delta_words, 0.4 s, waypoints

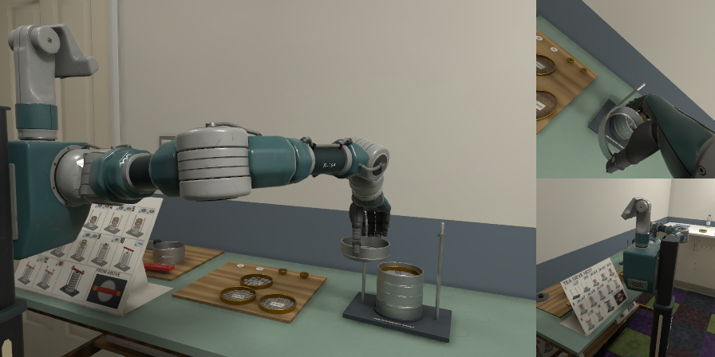R 210 218 805, 0 100 2, 41 -2 91, 96, tips 15 -11 123, 21 105 124, 4 105 125, -13 101 121, -28 100 105. Base. Camera 416, 0 10 100, 100 -2 0

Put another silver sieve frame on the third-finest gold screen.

R right 81 down 18 away 33 cw 4 close 11t499536503i499482504m501488501r501492501 B500500500
